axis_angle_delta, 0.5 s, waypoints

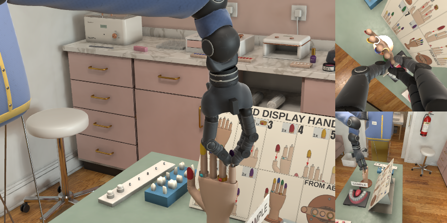R 914 -56 237, 5 13 -99, 74 66 13, 0, tips 0 -12 177, 15 16 179, -15 2 174. Camera 1250 -1059 715, -42 85 -33, 90 43 -3

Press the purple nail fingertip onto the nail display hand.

position: 0.0 0.0 -0.6; thumb: 0.0 1.7 -0.8; index: 0.0 -2.3 -1.0; middle: 0.0 -0.6 -0.3
